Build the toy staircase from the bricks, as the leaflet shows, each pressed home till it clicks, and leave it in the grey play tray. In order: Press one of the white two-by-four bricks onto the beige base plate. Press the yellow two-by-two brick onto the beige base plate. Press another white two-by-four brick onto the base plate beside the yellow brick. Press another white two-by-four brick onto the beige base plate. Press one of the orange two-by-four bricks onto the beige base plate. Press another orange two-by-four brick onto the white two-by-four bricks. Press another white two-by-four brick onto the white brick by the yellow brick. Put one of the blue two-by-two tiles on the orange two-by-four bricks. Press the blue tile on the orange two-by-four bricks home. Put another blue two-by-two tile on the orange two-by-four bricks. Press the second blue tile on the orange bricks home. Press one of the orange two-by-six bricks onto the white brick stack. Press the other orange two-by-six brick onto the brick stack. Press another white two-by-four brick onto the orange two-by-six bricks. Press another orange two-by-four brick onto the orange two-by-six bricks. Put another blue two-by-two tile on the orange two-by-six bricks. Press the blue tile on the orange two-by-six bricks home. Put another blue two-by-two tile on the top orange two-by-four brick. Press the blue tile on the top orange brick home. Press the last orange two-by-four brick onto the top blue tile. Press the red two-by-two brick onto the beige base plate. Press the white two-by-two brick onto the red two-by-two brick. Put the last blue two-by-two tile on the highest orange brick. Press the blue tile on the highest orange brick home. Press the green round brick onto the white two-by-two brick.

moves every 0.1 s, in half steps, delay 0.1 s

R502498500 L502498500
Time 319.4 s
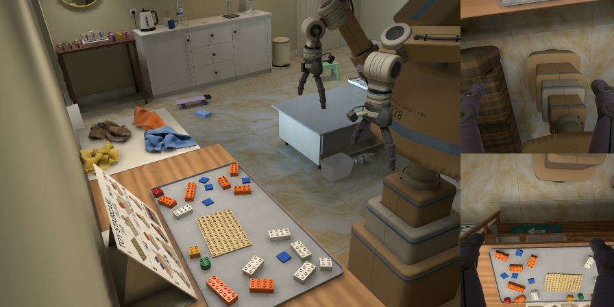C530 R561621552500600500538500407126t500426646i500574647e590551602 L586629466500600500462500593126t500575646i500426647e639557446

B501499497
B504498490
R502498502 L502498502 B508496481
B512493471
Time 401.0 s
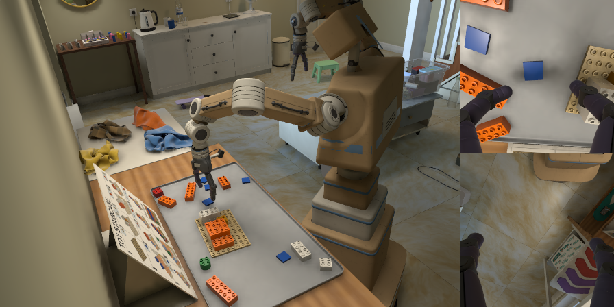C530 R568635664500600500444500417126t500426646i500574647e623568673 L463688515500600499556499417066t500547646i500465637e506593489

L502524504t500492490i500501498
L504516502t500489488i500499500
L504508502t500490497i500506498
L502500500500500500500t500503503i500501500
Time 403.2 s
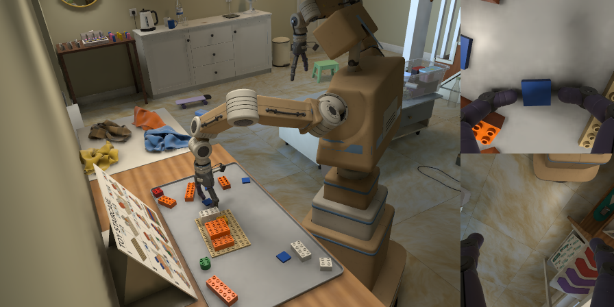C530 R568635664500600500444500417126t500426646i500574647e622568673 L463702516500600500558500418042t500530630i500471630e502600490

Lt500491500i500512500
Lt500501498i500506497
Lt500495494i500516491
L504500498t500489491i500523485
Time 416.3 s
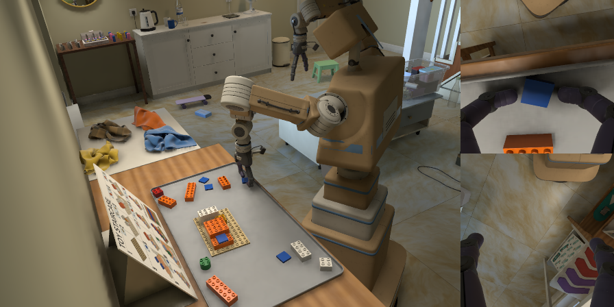C530 R568635664500600500444500417126t500426646i500574647e623567673 L498702547500600500535500406043t500530630i500471630e499595506

hold
Lt500494500
Lt500499498i500508497
Lt500493494i500517490
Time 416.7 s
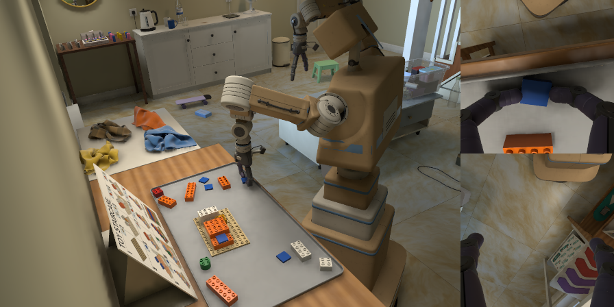C530 R568635664500600500444500417126t500426646i500574647e622567673 L498702547500600500535500406028t500521631i500476631e499595506

L504498498t500488492i500523486
L504482498
L501464494t500484492i500523489
L491446469
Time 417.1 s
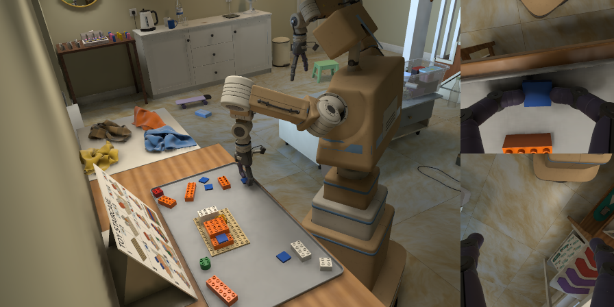C530 R568635664500600500444500417126t500426646i500574647e623567673 L499700547500600500535500406026t500522629i500479628e500593504

L483440435t500483491
L474456408500498500500i500523487
L469474390
L468482382498498500500
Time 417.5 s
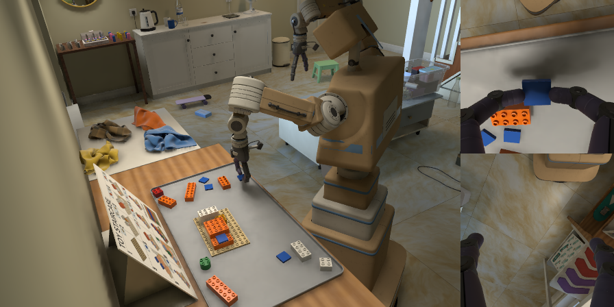C530 R568635664500600500444500417126t500426646i500574647e623567673 L495691535500600501535501406025t500521630i500479630e506592489

L468484382e549532416
L470486382496498500500e553502441
L470484380496496500500e553478463
L468484378e546480472
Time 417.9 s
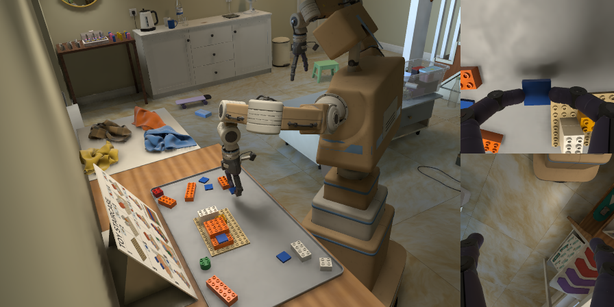C530 R568635664500600500444500417126t500426646i500574647e623568673 L487688510500600501536501407025t500521630i500479630e517598469

L468486380e534488479
L470490384496498500500e523492488
L471494388e514494495
L476498406496498502500
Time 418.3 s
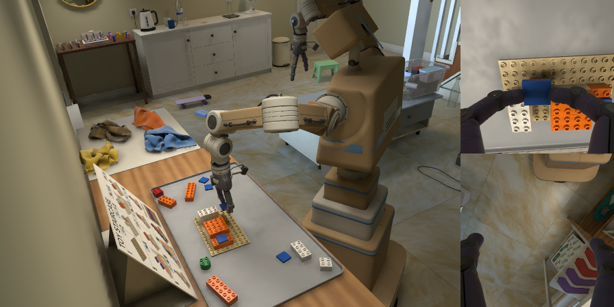C530 R568635664500600500444500417126t500426646i500574647e622568673 L480686485501600501538501407025t500521630i500479630e526595464

L482504423
L488510451498498502500
L496512474
L499506490
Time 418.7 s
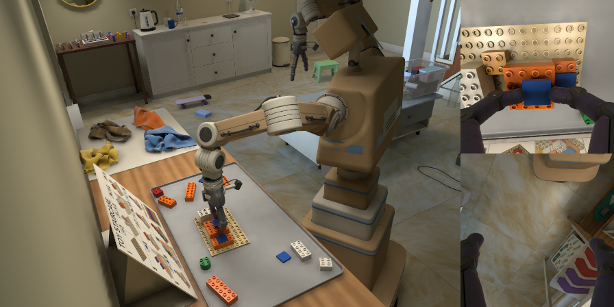C530 R568635664500600500444500417126t500426646i500574647e623568673 L476688469500600501539501408025t500521630i500479630e526596463

L502500498
hold
L502496500498500500500
L502496500
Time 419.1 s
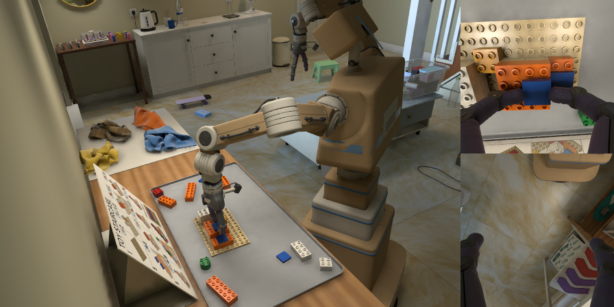C530 R568635664500600500444500417126t500426646i500574647e623568673 L475689468500600501539500408025t500521630i500479630e526597463

hold
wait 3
L502496502
hold
L504496502
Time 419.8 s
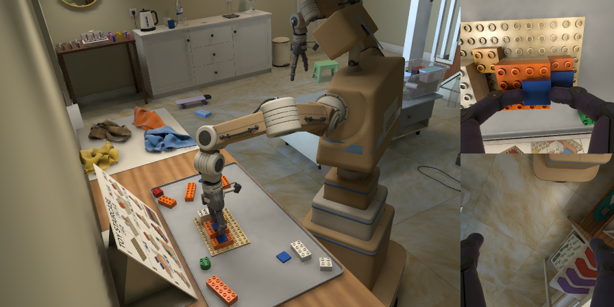C530 R568635664500600500444500417126t500426646i500574647e623568673 L475689468500600500539500408025t500521630i500479630e526597463

hold
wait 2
L502496498
L502498498
hold
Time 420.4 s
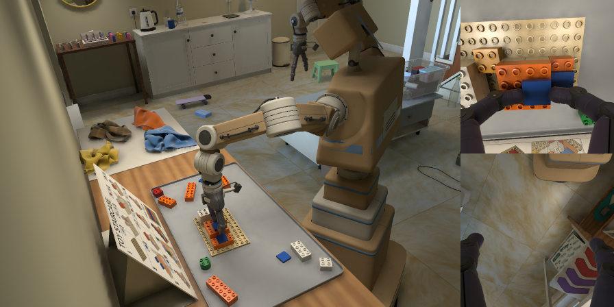C530 R568635664500600500444500417126t500426646i500574647e623568673 L475689468500600500539500408025t500521630i500479630e526597463

L504500500
L504500500
L504502500
L502504500
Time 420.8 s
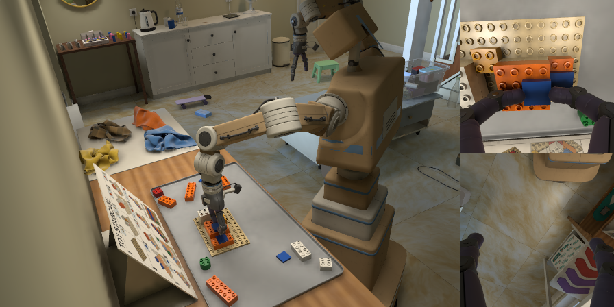C530 R568635664500600500444500417126t500426646i500574647e623568673 L475689468500600500539500408025t500521630i500479630e526597463

hold
hold
hold
L502498502t500491495i500513494
L504494502t500500501i500501500
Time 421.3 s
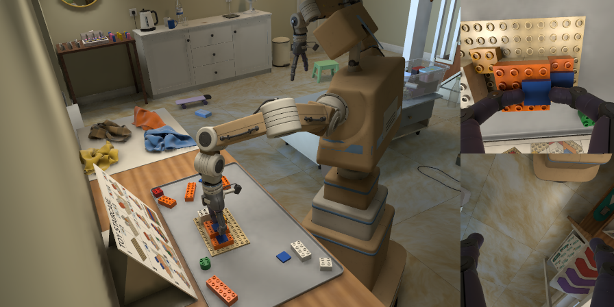C530 R568635664500600500444500417126t500426646i500574647e622568673 L475690468500600500539500408025t500521630i500479630e525598463

L504488500t500502500i500498500
L502482502t500505500i500496500
L497484512i500495500
L494490525t500504500
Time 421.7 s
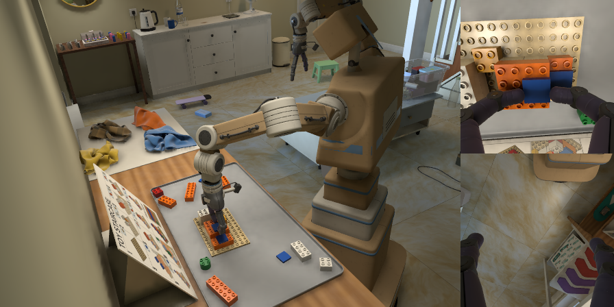C530 R568635664500600500444500417126t500426646i500574647e622568673 L475688468500600500539500408028t500523630i500478630e526597463

L494498525
L495504516
L499512508
L500518504
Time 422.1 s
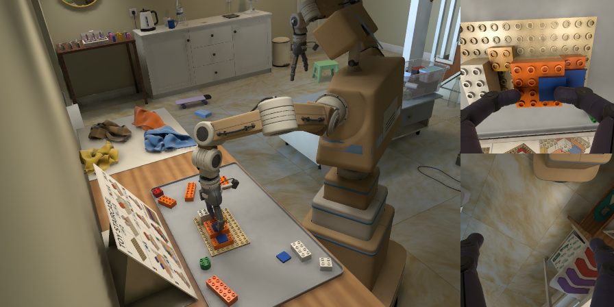C530 R568635664500600500444500417126t500426646i500574647e622568673 L473688472500600500539499408036t500527630i500474630e524597465

L502518502
L502518502
hold
L502508502t500500503
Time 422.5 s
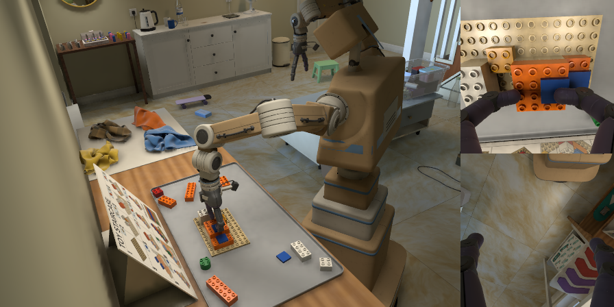C530 R568635664500600500444500417126t500426646i500574647e622568673 L473690473500600499539499408036t500526628i500474629e523599465

L502480502t500500504i500500502
L502452502t500500504
L504454502
L506476500t500500499
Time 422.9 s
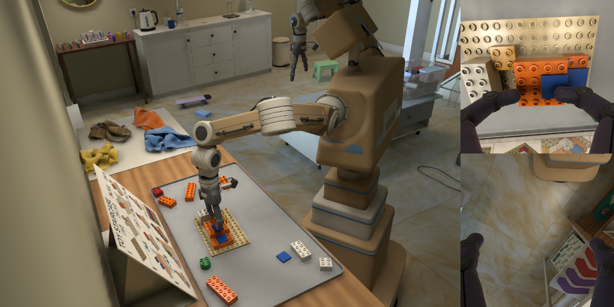C530 R568635664500600500444500417126t500426646i500574647e622568673 L473686473500600499539499408036t500527631i500474631e524596465

L504494500
hold
Li500500499
hold
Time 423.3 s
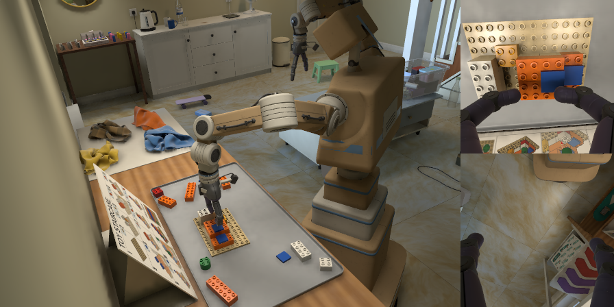C530 R568635664500600500444500417126t500426646i500574647e623568673 L473684473500600500539500408036t500527630i500474631e524595465

Lt500502502i500498502
Lt500511509i500488510
Lt500526516i500471517
Lt500540514i500464514
Lt500531507i500469506
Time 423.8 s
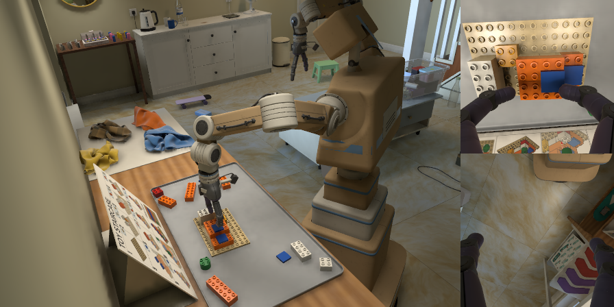C530 R568635664500600500444500417126t500426646i500574647e623568673 L473684473500600500539500408060t500538640i500462641e524595465

Lt500520500i500479500
Lt500510499i500488499
Lt500506499i500494499
hold
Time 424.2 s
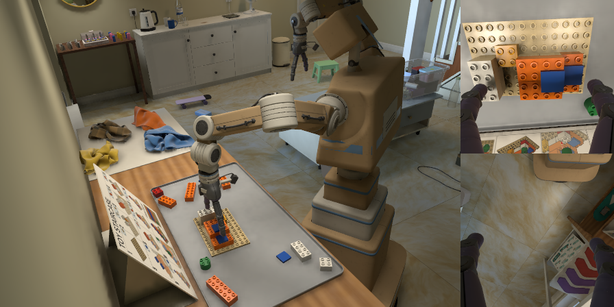C530 R568635664500600500444500417126t500426646i500574647e623568673 L473684473500600500539500408126t500572647i500428647e524595465

L503492494500504500500t500488500i500512500
L505484484500510500500
L507482463500524500500t500489499i500511499
L509488437500540500500t500493499i500510499
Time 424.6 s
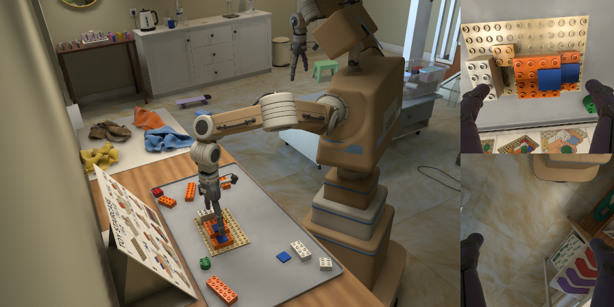C530 R568635664500600500444500417126t500426646i500574647e623568673 L473682471500600500536500407113t500565647i500435647e525594465

L511494419500552500500t500494500i500511500
L513496409500558502500t500495500i500512500
L514496406500560502500t500494500i500513500
L512496407498558500500t500493500i500512500
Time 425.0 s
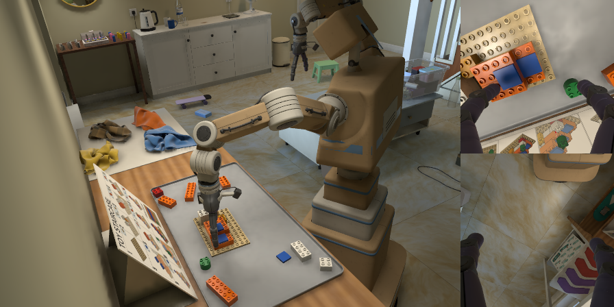C530 R568635664500600500444500417126t500426646i500574647e623568673 L475681455500600501501501400092t500557646i500448647e527592465

L512496407498560500500t500492500i500512500
L512498405498560500500t500492500i500512500
L512498407498560502500t500492500i500505500
L513502409498558502500t500492500i500505500
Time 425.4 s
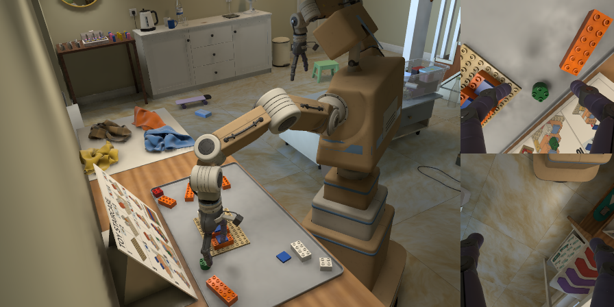C530 R568635664500600500444500417126t500426646i500574647e623568673 L477681434501600501458501409069t500548646i500462647e523594466

L512512423498550502500t500492500i500503500
L508530445498536500500t500494500i500501500
L505538467498522500500t500494499i500512498
L505534486t500496500i500501500
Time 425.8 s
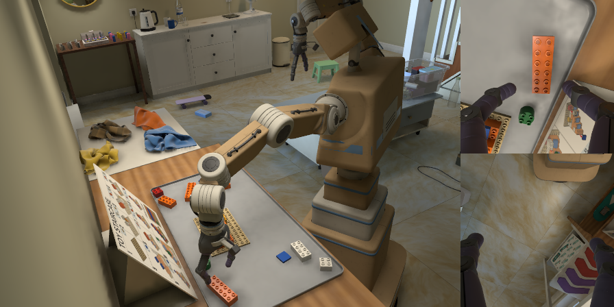C530 R568635664500600500444500417126t500426646i500574647e623568673 L478685418501600501428501430055t500538646i500466647e519604465

L504520496498502502500t500492499i500510498
L502506502t500498500i500496501
hold
hold
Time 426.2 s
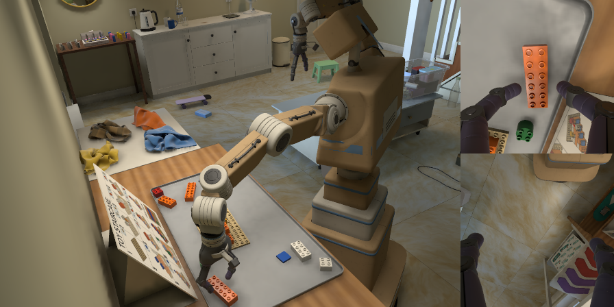C530 R568635664500600500444500417126t500426646i500574647e623568673 L479690416500600500425501434042t500531646i500473645e519609464

hold
hold
L504512500
L504526500
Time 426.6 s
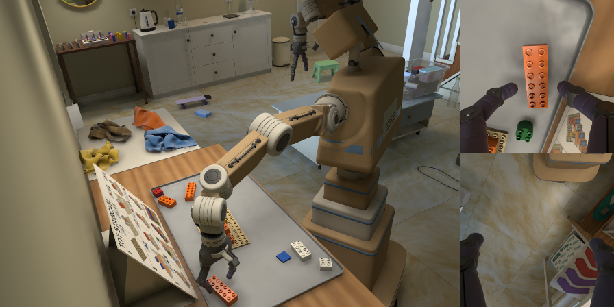C530 R568635664500600500444500417126t500426646i500574647e623568673 L478690416500600500425500434048t500533646i500468647e519608464

L504524500
L502516500
hold
L504498502
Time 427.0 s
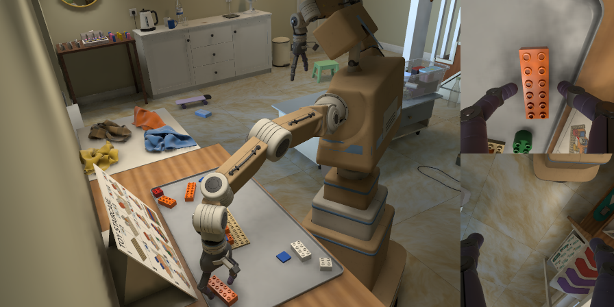C530 R568635664500600500444500417126t500426646i500574647e623568673 L479696416500600500425501434048t500533646i500468647e518612463

hold
hold
Lt500494500i500506500
Lt500488500i500512500
Lt500488500i500512500
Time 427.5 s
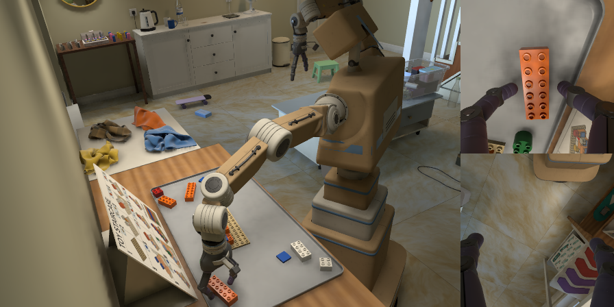C530 R568635664500600500444500417126t500426646i500574647e623568673 L479696416500600500425500434046t500532646i500469647e518612463

Lt500489500i500512500
Lt500495498i500509497
Lt500485494i500524490
Lt500476488i500536480
Lt500474487i500537479
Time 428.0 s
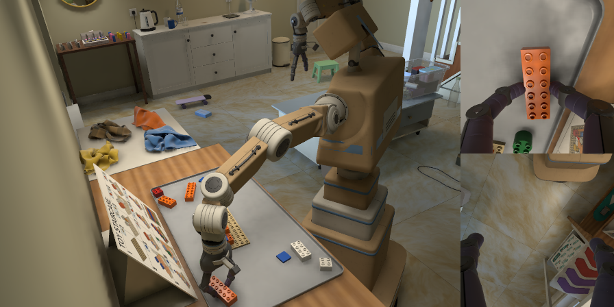C530 R568635664500600500444500417126t500426646i500574647e623568673 L479696416500600500425500434026t500522646i500479647e518612463

L504494502t500472487i500538479
L502480502
L501462508
L497446534500504500500
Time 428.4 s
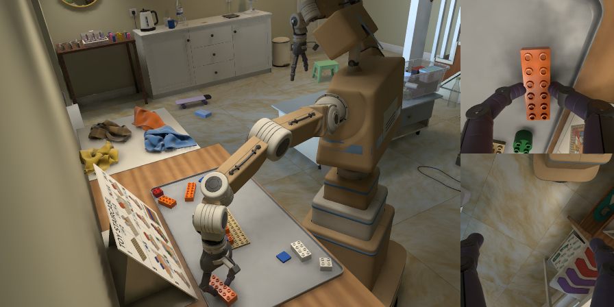C530 R568635664500600500444500417126t500426646i500574647e623568673 L478694416500600500425500434025t500521645i500479646e519610463

L491438563500510500500
L485448592500514500500
L481464608500516500500
L479474614502516500500
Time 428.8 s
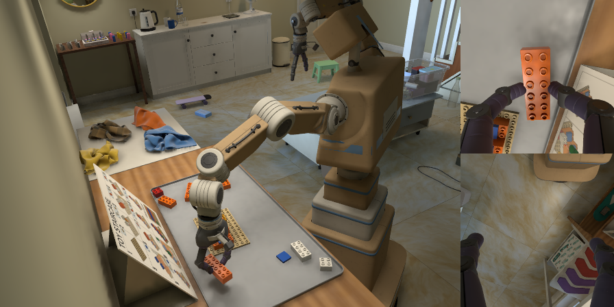C530 R568635664500600500444500417126t500426646i500574647e623568673 L475683431500600499420499439025t500521645i500479646e522593469

L478478618502516500500
L480484618502516500500
L480490620502518500500
L479494612502516500500
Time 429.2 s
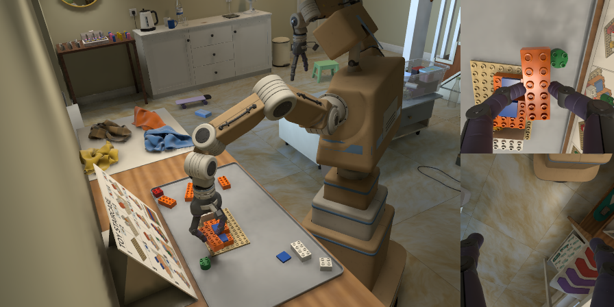C530 R568635664500600500444500417126t500426646i500574647e622568673 L470680456500600499414499450025t500521645i500479646e522585475

L481496606502516500500
L485500588502512500500e479490534
L488504567502510500500
L494508545
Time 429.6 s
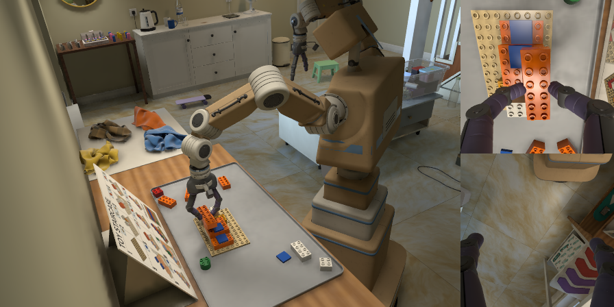C530 R568635664500600500444500417126t500426646i500574647e623568673 L467680475500600499409500458025t500521645i500479646e519582481

L498512524502504500500
L501508508
L502500502502500502500
hold
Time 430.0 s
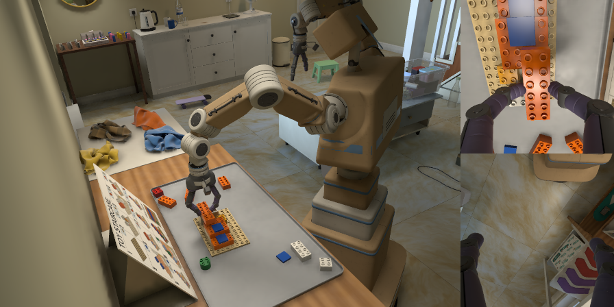C530 R568635664500600500444500417126t500426646i500574647e623568673 L465682481501600500408500461025t500521645i500479646e517583483

hold
hold
L502500500
L502504498
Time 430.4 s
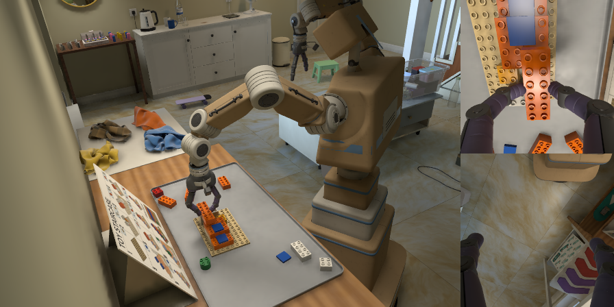C530 R568635664500600500444500417126t500426646i500574647e623568673 L465682481500600500408500461025t500521645i500479646e517583482

L502504498
hold
L502498502
L504500502
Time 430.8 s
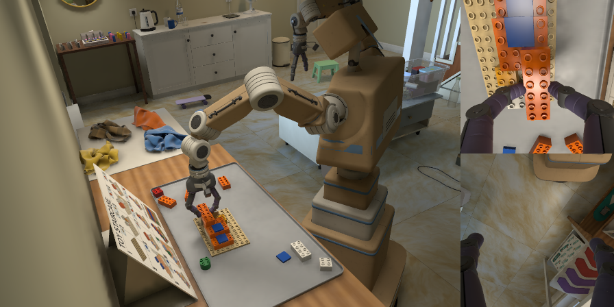C530 R568635664500600500444500417126t500426646i500574647e623568673 L465684481500600500408500461025t500521645i500479646e517584482

L504508500
L504514500
L504520500
L504526500
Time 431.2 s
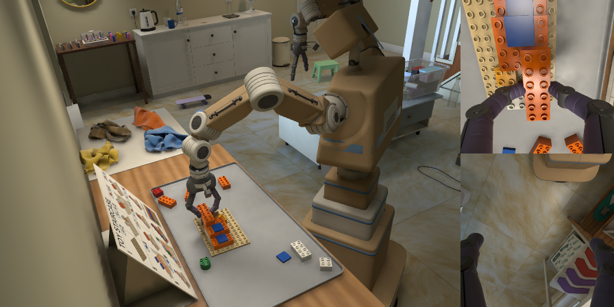C530 R568635664500600500444500417126t500426646i500574647e623568673 L465684481499600500408499461024t500521645i500480645e516584482

L504526500
L504522500
L504512498
L504502498
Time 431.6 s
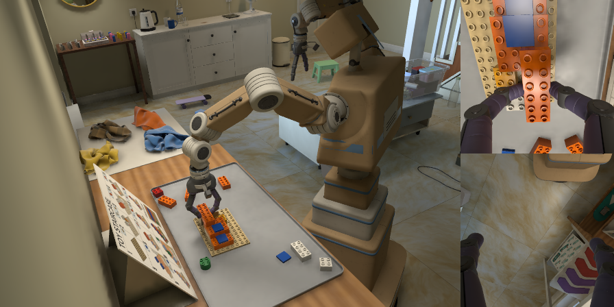C530 R568635664500600500444500417126t500426646i500574647e622568673 L465685481499600500408499461024t500520645i500479644e516585482

L504500500
L504502500
hold
hold
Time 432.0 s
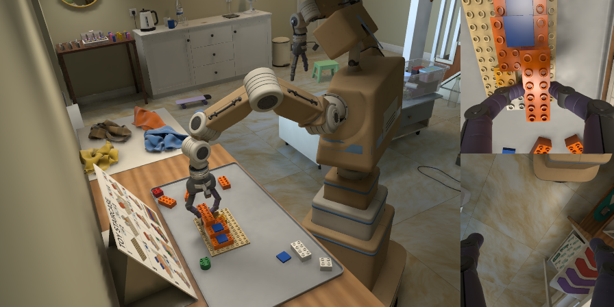C530 R568635664500600500444500417126t500426646i500574647e622568673 L465685481500600500408500461025t500520645i500479645e516585482

L502496500
L502490500
hold
hold
hold
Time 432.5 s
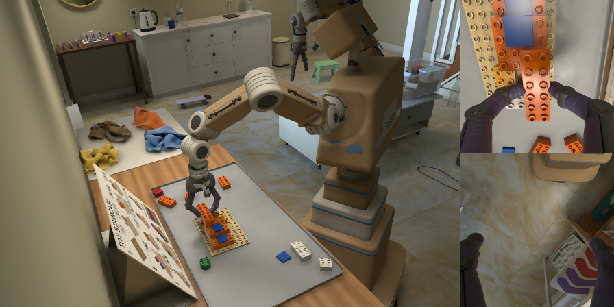C530 R568635664500600500444500417126t500426646i500574647e622568673 L465684481500600500408500461025t500521645i500479645e516584482

hold
hold
L504498500
L506500500
L506500500
